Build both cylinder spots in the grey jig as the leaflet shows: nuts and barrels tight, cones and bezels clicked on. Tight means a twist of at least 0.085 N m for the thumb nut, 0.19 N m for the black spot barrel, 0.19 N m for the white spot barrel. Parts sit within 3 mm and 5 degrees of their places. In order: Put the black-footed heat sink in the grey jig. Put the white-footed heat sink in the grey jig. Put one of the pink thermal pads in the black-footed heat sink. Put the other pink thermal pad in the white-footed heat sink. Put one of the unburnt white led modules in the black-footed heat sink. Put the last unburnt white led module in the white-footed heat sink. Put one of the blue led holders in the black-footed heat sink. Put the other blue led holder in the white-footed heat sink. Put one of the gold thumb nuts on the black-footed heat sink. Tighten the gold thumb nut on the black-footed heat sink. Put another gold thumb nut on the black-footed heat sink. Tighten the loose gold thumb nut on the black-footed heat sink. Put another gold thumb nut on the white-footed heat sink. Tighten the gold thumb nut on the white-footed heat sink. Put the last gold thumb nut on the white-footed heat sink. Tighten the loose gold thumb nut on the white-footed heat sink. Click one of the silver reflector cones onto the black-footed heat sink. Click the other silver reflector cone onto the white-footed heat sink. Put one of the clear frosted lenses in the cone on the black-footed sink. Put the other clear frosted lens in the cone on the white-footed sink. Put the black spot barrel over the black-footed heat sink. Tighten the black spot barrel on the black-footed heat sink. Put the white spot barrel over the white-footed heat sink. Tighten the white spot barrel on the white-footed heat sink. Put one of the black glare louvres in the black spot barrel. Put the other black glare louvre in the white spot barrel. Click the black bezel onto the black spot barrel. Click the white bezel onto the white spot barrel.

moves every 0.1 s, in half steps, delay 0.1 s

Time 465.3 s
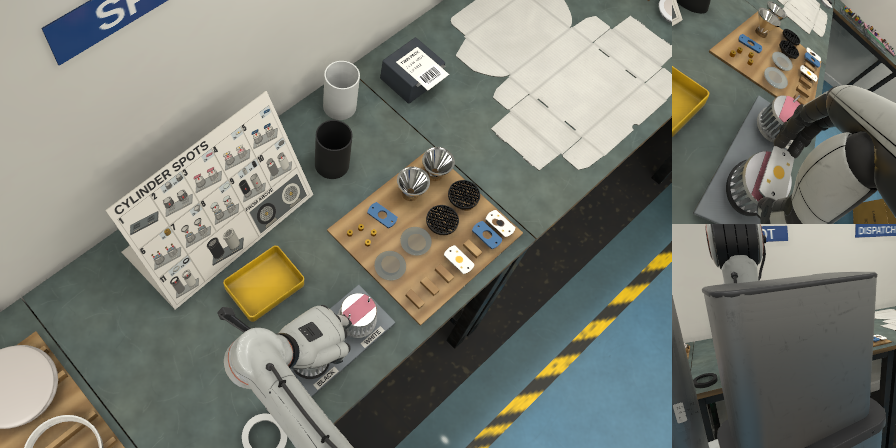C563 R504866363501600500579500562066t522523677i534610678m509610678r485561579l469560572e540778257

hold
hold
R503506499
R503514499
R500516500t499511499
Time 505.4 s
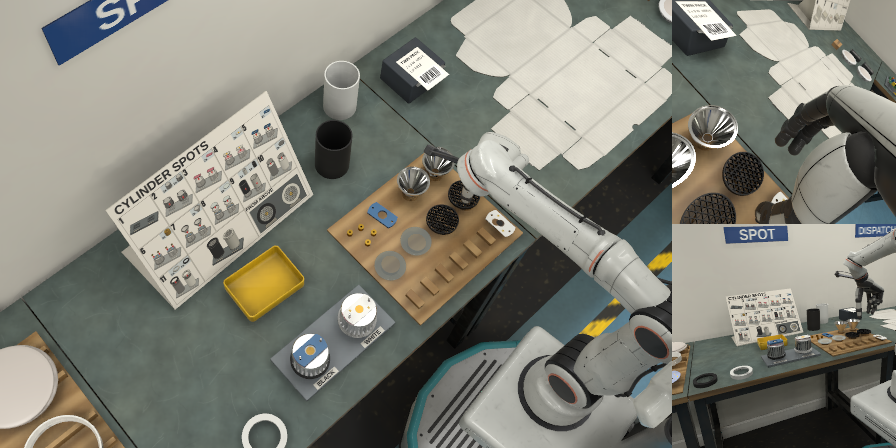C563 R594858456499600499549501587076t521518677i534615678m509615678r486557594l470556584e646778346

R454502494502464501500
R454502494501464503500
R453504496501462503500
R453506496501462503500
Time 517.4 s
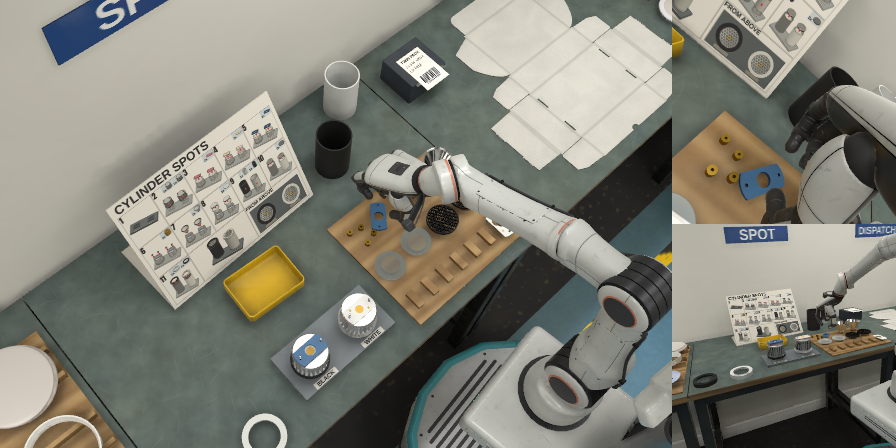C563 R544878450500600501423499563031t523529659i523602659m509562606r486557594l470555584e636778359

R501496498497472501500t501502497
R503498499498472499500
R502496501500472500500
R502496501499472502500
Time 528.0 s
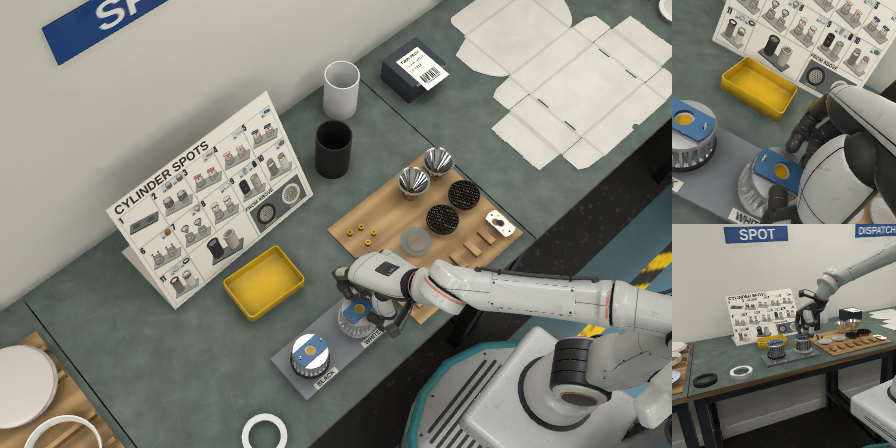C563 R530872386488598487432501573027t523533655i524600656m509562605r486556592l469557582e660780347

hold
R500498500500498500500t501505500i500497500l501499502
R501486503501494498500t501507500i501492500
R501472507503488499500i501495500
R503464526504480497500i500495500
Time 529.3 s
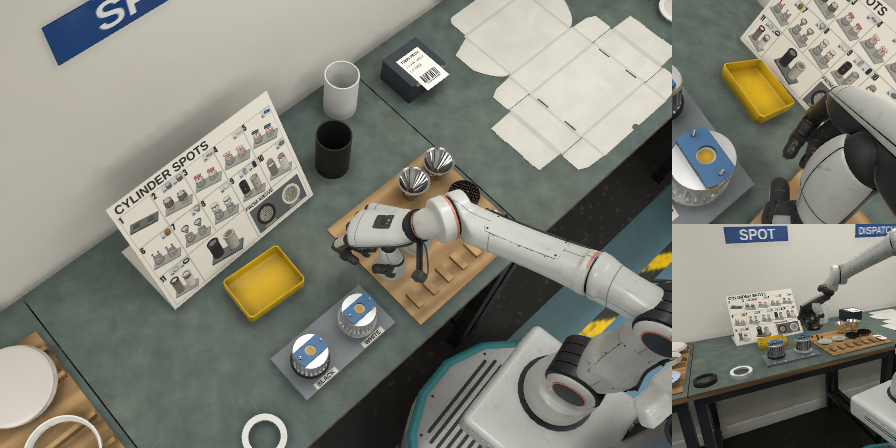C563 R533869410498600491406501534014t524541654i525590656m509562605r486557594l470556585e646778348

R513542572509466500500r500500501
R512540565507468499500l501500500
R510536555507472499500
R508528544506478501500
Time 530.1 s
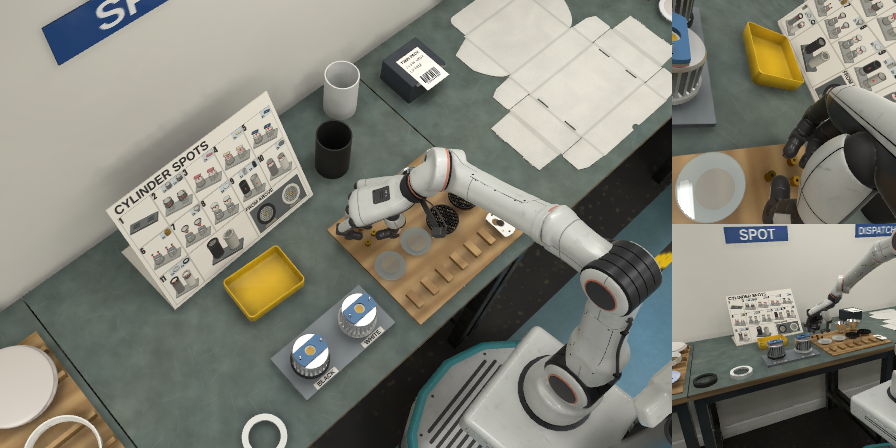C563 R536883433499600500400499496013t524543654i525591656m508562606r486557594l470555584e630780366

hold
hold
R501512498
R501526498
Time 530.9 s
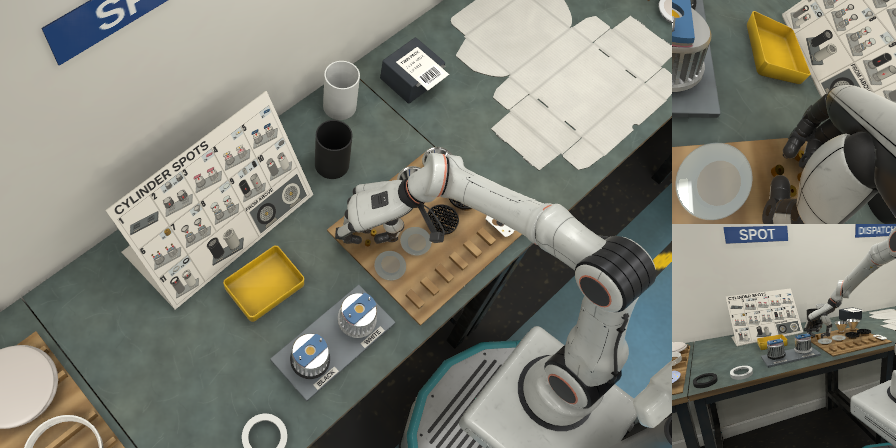C563 R536890434500600500400500496013t524543654i525591656m508562606r486557594l470555584e628780368

R501508498
hold
R503502499i499500501
Rt500503500i500498501
Rt500505500i500496501
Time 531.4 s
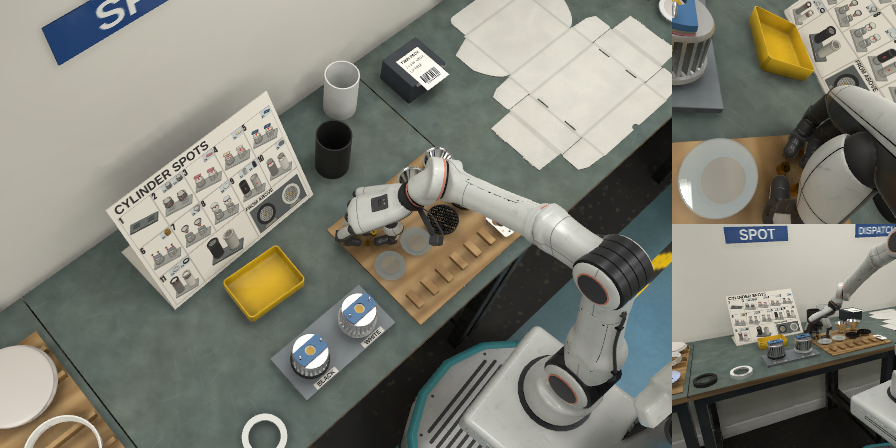C563 R536892433499600500400499496012t524543654i525590656m508562606r486557594l470555584e628781369

hold
R503502499498500499500t500503500i500496500
Rt500502500i500496500
Rt500502500i500496500
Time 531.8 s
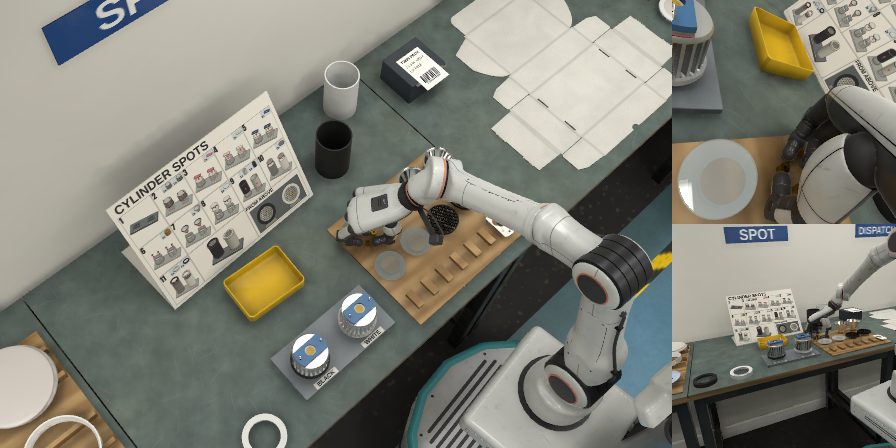C563 R536892433499600500400499496005t524548654i525587656m508562605r486557594l470555584e628781369

Rt500503500i500496501
Rt500503500i500496501
Rt500503500i500496501
Rt500499500i500500501
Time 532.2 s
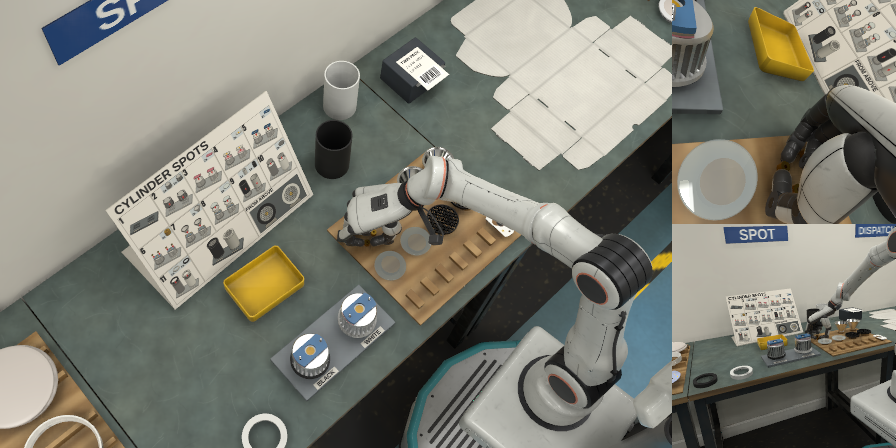C563 R536892433499600499400499496001t524551655i525583657m508561605r486557594l470555584e627781369

Rt500501499i500498499m500500499r500500499l500500499
Rt501502498i501497498m500499495r500500496l500500496
Rr500500496l501500496
Rt500503499m500500495r500500496l501501496
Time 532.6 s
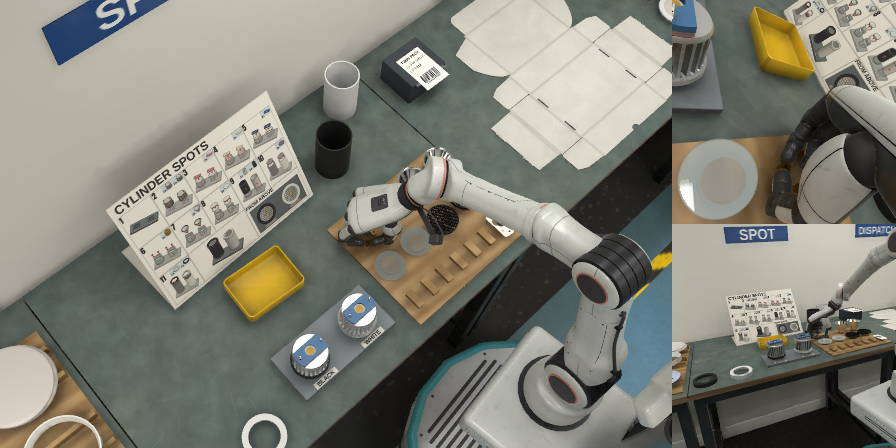C563 R536892433499600499400499496000t525551654i526582655m509561602r486557591l470556582e627781369

Ri500498500m501500495r500500496l501501496
Rr500500496
Rm500500496r500501496l500501497
Rm500501496r499501497l500501497
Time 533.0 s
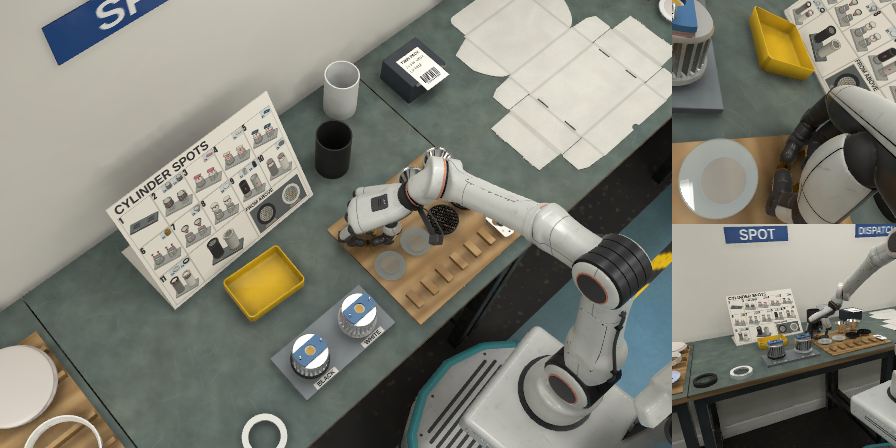C563 R536892433499600499400499496000t525551654i526582656m510561596r486557586l470557577e627781369

R503494499
R502486501m500502498r499502498l500501498
R502482501
R500478500
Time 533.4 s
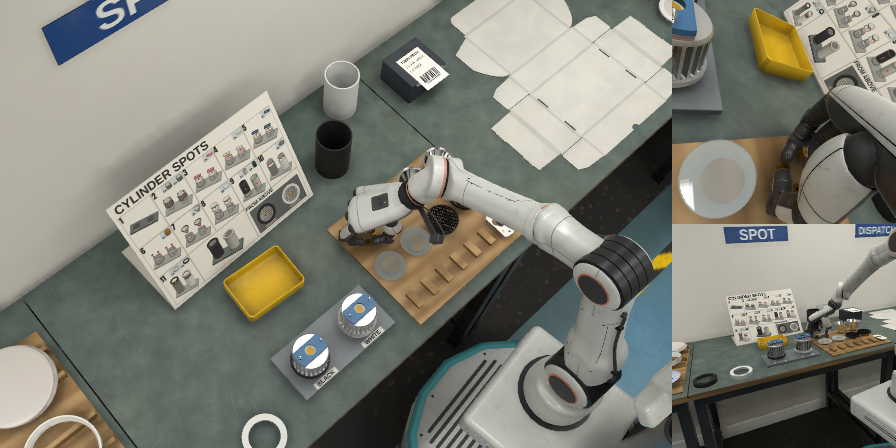C563 R536891433499600500400499496000t524551654i526582656m509563592r486558583l469558574e628781369

R499474497500498500500i500497499m500500499r500502499
R499470493500492500500
R492466479500480500500
R486464463500470500500
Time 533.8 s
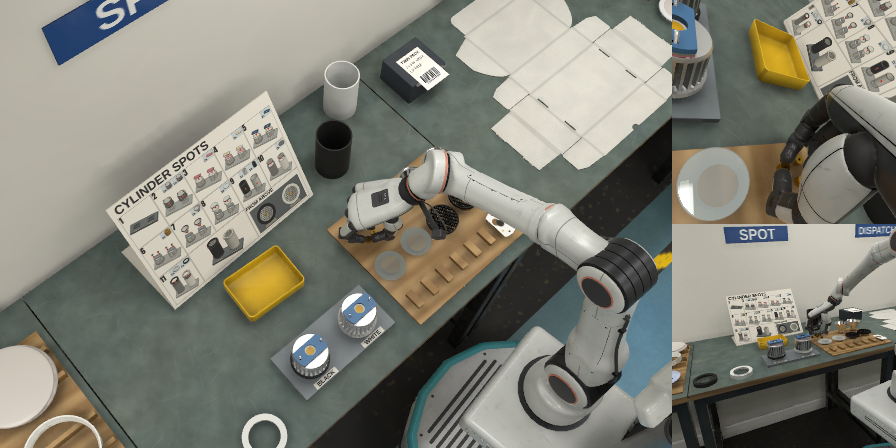C563 R536885432499600500400499491000t524551654i526582656m509563591r486560582l469558574e629780367

R480468453500464500500
R480474449498464499500
R480478449498464499500
R478478448498464499500
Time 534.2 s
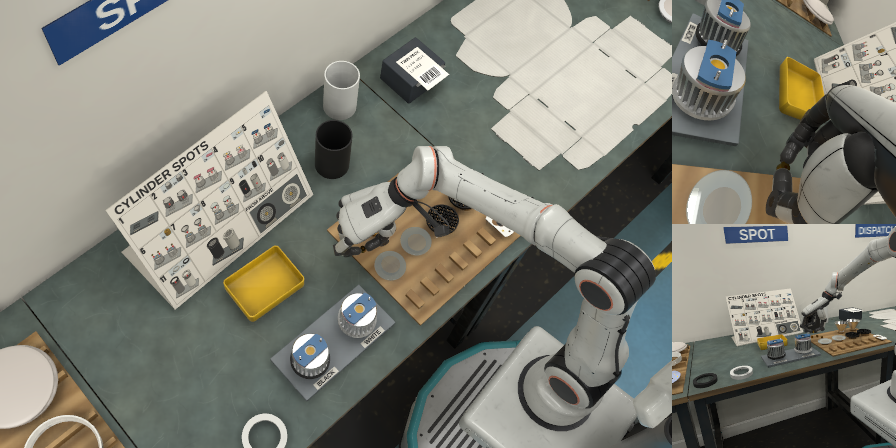C563 R532879422499600501406500465000t524551654i526582656m509563591r486561582l469558574e628780367

R479480446497464501500
R479480446497464501500
R479480446498464499500
R477482445496464498500
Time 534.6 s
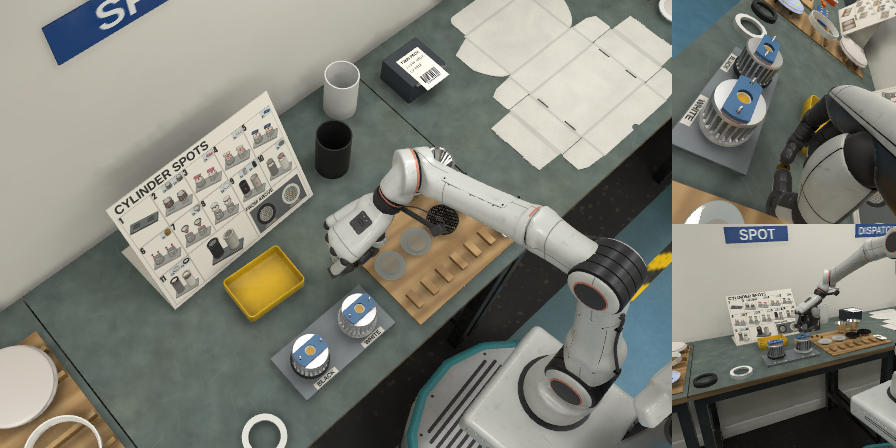C563 R527874410499600501419500441000t524551654i526582656m509563591r486561582l469558574e625781367

R477482445496464498500
R477484445498464499500
R477484445497464501500
R479484446497464501500
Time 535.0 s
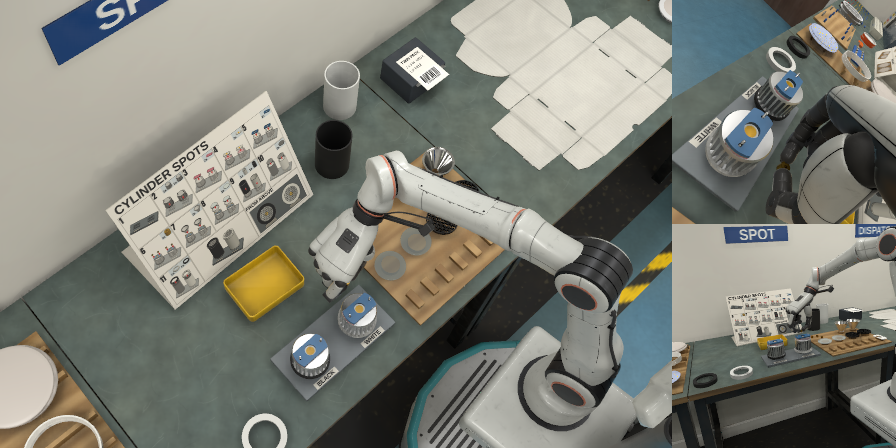C563 R522870398499600500438500421000t524551654i526582656m509563591r486561582l469558574e620782368

R479484446498464499500
R479484446498464499500
R477484445498464499500
R478484443498464499500
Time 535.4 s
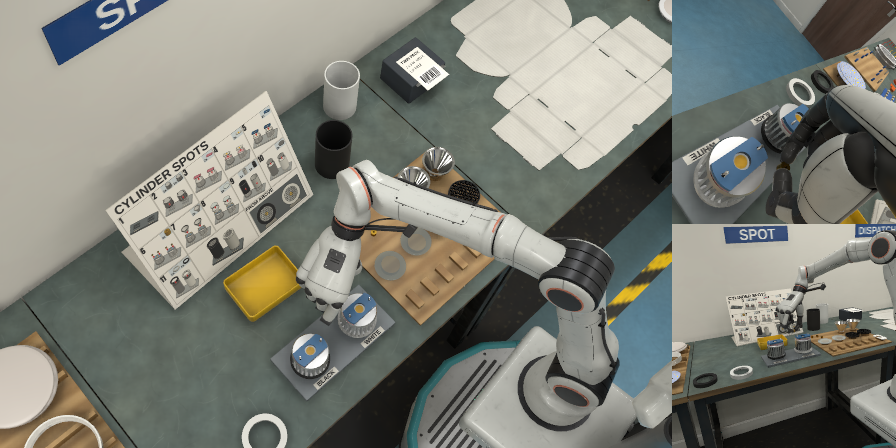C563 R517867386499600500462500407000t524551654i526582656m509563591r486561582l469558574e614784368

R480486444498464499500
R481486447498466499500
R480486449498466499500
R480486453498470499500
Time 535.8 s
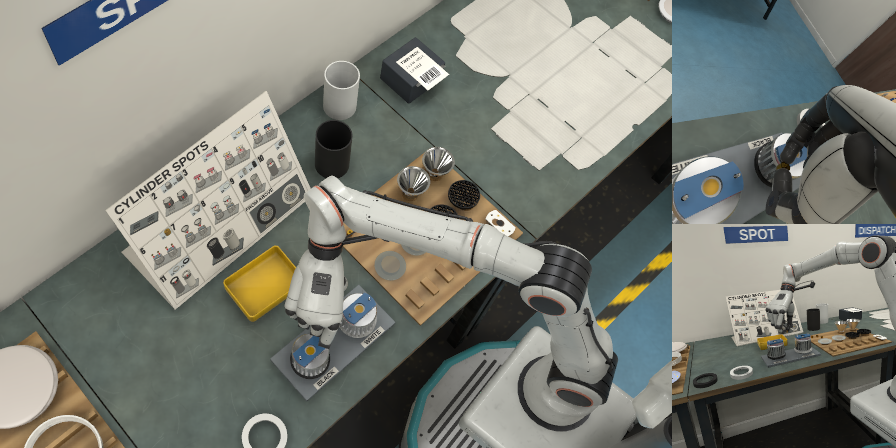C563 R512864374499600500489500401000t524551654i526582656m509563591r486561582l469558574e606787368

R486490463498476499500
R492492474498484499500
R497496488498492499500
hold
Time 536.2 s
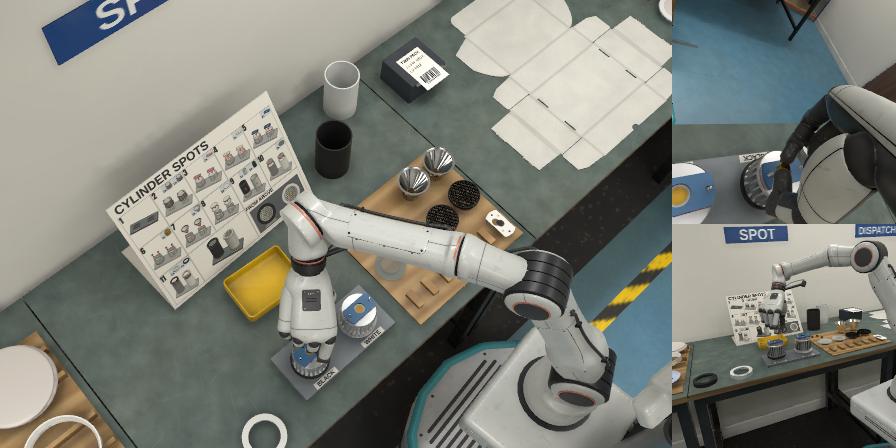C563 R508862367500600499505499400000t524551654i526582656m509563591r486561582l469558574e599790367

hold
R504498502
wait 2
R504496502
R505496503
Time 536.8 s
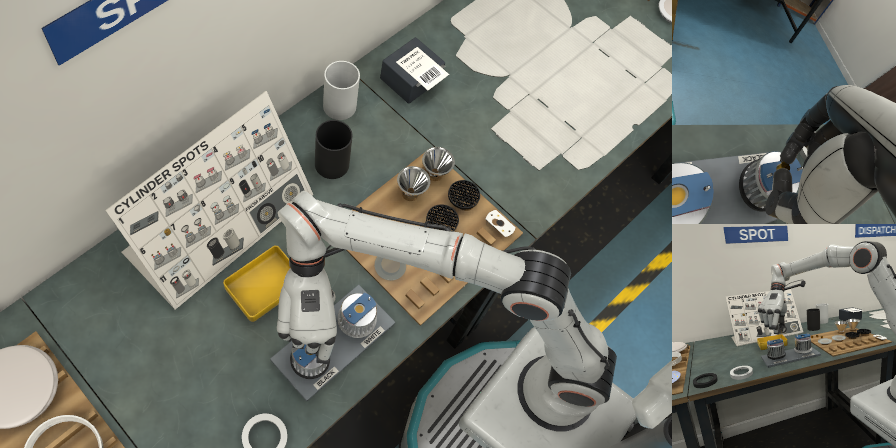C563 R508862367500600499505499400000t524551654i526582656m509563591r486561582l469558574e599790367

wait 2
R503498499
hold
R503502499i501496498
R503510499
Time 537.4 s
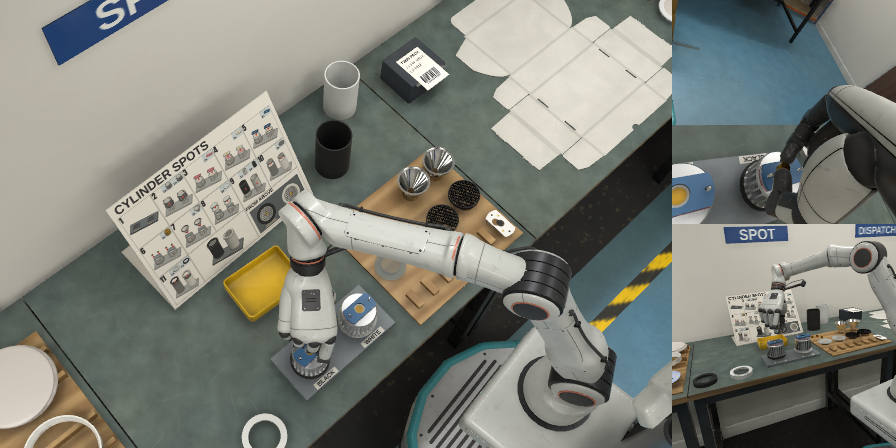C563 R509862367500600499505499400000t524551654i526582656m509563591r486561582l469558574e599790367

R503516499
R502516501501500503500
R502514501
R504510500
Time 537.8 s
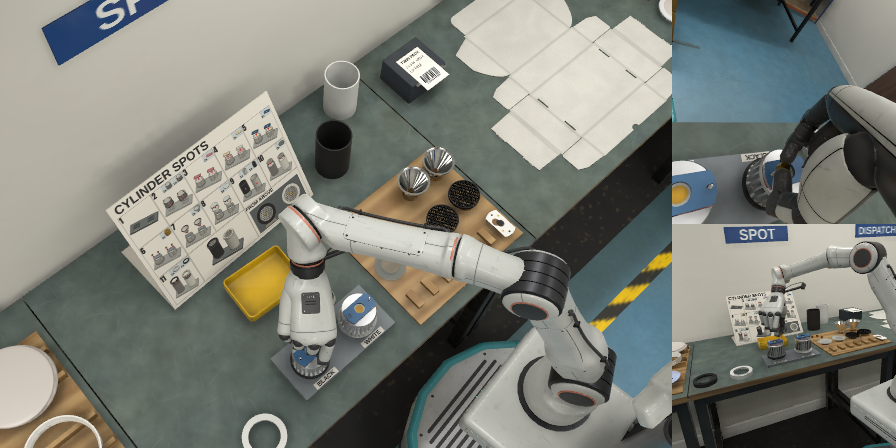C563 R509866367500600499505499400000t524551654i526581656m509563591r486561582l469558574e599790367

R504506500
R502502501
R502500501
hold
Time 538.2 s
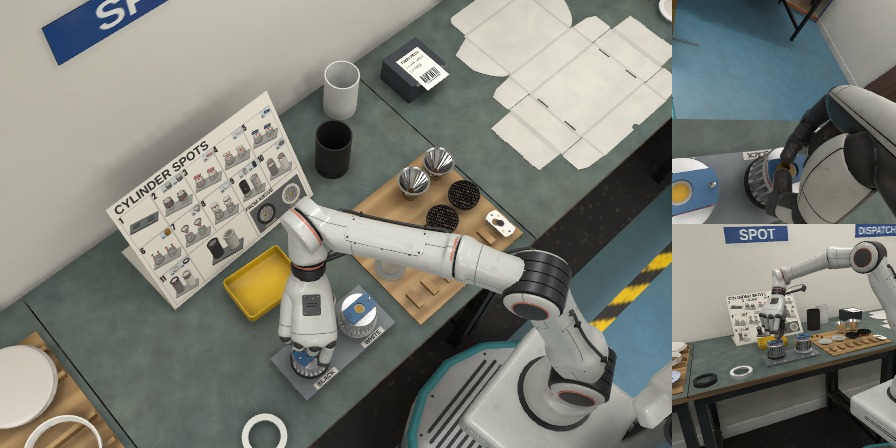C563 R509868367499600499505499400000t524551654i526581656m509563591r486561582l469558574e599790367

hold
R504500500
hold
R504500502
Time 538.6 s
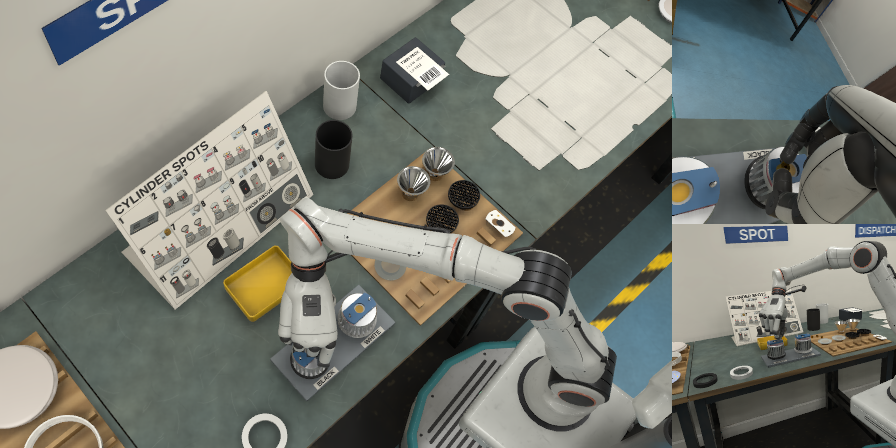C563 R509868367499600499505499400000t524551654i526581656m509563591r486561582l469558574e599790367

hold
R502500501
hold
hold
hold
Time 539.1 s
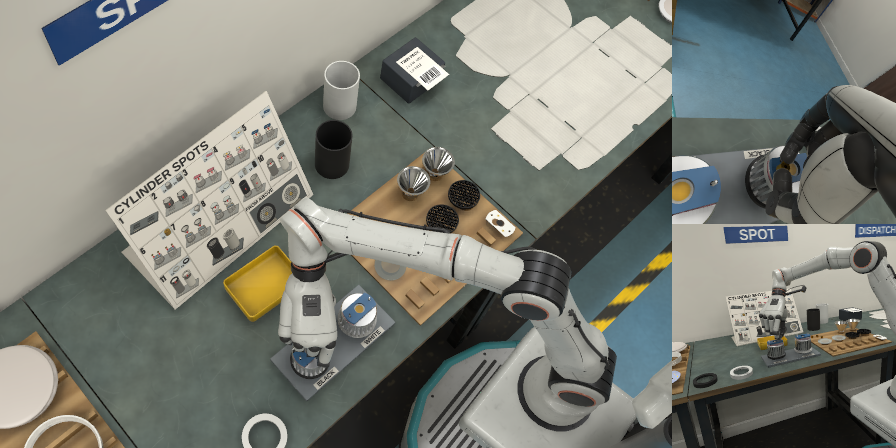C563 R509869367499600499505499400000t524551654i526581656m509563591r486561582l469558574e599790367

hold
R503502499
R503506499
R502506501
R504504502
hold
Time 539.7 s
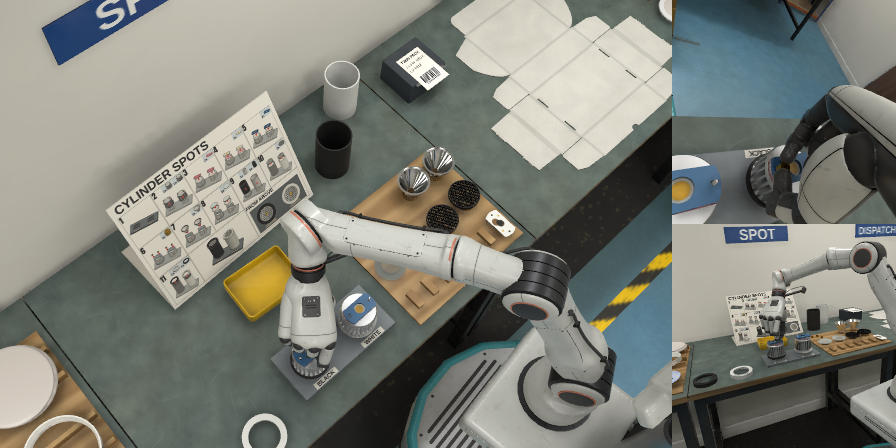C563 R509870367499600499505499400000t524551654i526581656m509563591r486561582l469558574e598791367

hold
R502498501500536500500
R502498501500572500500
R504498502499584502500t501504499
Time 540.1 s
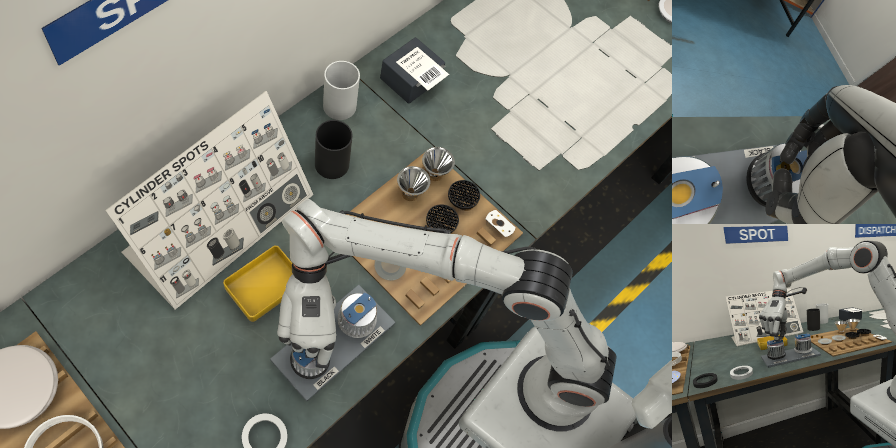C563 R508870367500600499495499400000t524551654i526581656m509563591r486561582l469558574e601789367

R503498504499586502500
R505498504501586503500
R505498503503586504500
R504496500502576505500
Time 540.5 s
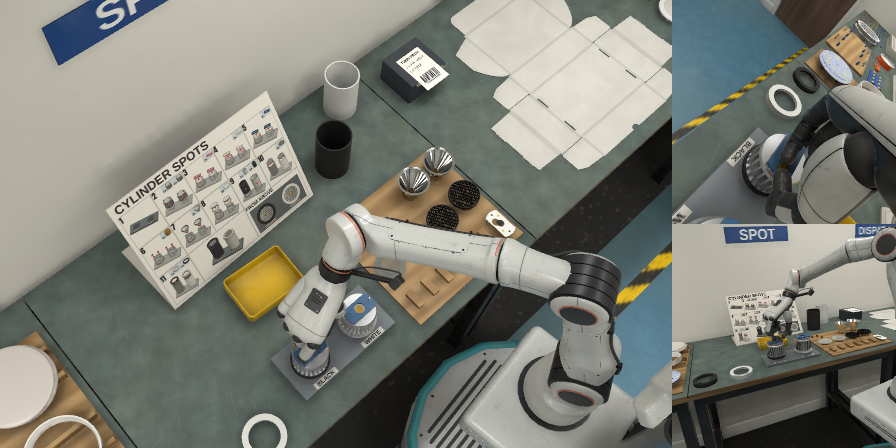C563 R509870368502600499436500423000t525551654i526581656m509563591r486561582l469558574e618781361

R504496500502566505500
R504498502502562505500
R504498500501554503500
R504498500502546501500
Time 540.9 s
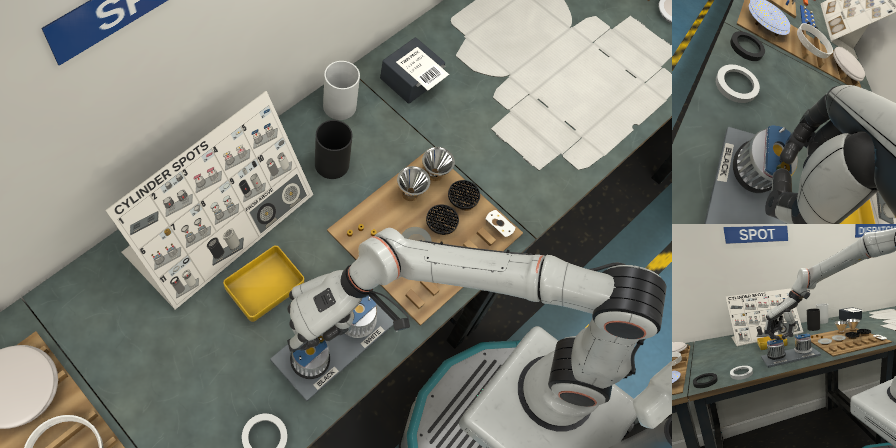C563 R509870368500600498406500467000t525551654i526581656m509563591r486561582l469558574e633778355

R504498502502544501500
R503498499503544504500
R503498499504542502500
R503498499502542501500
